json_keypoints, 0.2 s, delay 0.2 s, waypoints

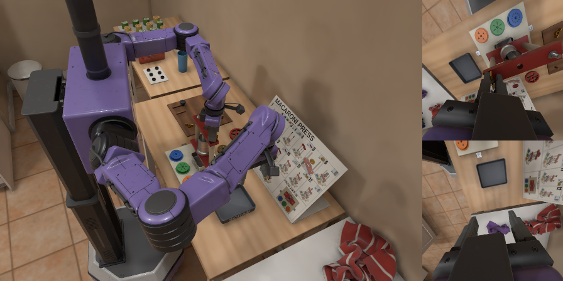R 438 -301 1108, 0 0 -100, 98 21 0, 70. L 386 -49 1023, 0 0 -100, 40 92 0, 14. Base. Camera 159 -769 1825, 20 64 -74, 97 -24 5
{"right": {"points": [438.9, -301.0, 1228.3, 394.3, -309.9, 1108.5, 482.2, -291.5, 1108.1]}, "left": {"points": [385.6, -49.1, 1143.4, 392.7, -33.7, 1023.4, 379.3, -64.9, 1023.4]}, "base": [0.0, 0.0, 0.000]}

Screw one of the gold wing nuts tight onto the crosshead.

{"right": {"points": [439.8, -300.3, 1227.7, 395.1, -309.5, 1108.0, 483.0, -291.1, 1107.5]}, "left": {"points": [388.8, -48.7, 1143.3, 397.5, -43.7, 1023.3, 380.6, -54.4, 1023.3]}, "base": [0.1, 0.0, 0.000]}
